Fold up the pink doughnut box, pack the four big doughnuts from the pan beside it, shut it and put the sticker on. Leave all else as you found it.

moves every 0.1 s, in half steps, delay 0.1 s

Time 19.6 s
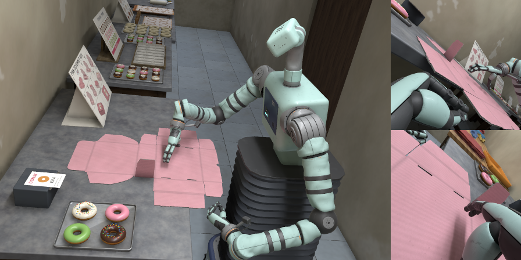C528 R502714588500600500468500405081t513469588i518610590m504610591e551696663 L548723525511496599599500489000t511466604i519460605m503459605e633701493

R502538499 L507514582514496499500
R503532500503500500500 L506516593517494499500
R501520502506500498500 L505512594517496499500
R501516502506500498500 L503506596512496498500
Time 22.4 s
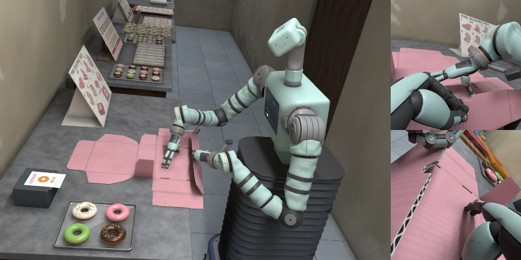C528 R502721588499600500468500405081t513469589i518610590m502614589e553698662 L528703576506554584600500493000t511466604i519460605m503460605e607709504

Rm503484509 L470520498483506501500e462496500
Rm503483509 L482514497490504500500e479498499
Ri500499501m503482509 L490508498t500496498i500498500
Rt501500500 L507496496509496498500m499493503
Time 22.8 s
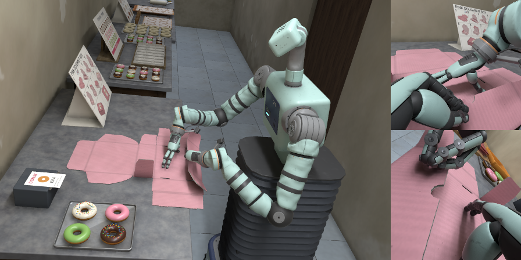C528 R502721588499600500467500406081t512469589i518610590m502614589e553698661 L523706576508564576599501488000t512468605i519460605m504466602e599708503

Rm504481509 L522484498517492496500
Rm504480509 L517486499513496497500
L507494499506500498500
Rm503480509
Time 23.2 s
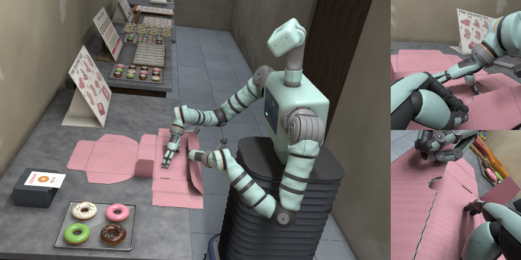C528 R501721588499600500468500405081t513469589i518610590m503613589e553698662 L525704576506558581600501492000t512467604i518460605m503460604e603709504

Rm503479509 Lm500499500
L504498499502498499500
Ri499500500m503478509 L526490500512494498500
L548484502522492498500t500497499
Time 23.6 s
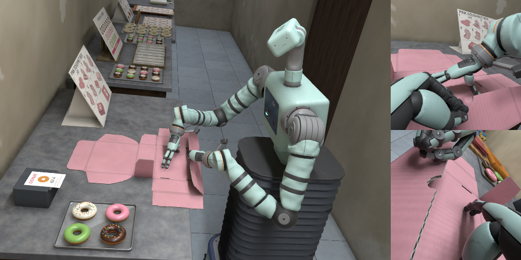C528 R501721587499600500468500405081t513469589i518609590m503613589e553698661 L526704576506557582600500492000t512466604i518460605m503460604e604709504

Rt499500500 L562488503524490498500
Ri499500500m503478510 L565496504526490500500
L561506505527492501500e603488519
Rm503477510 L555516504528494500500e594480511
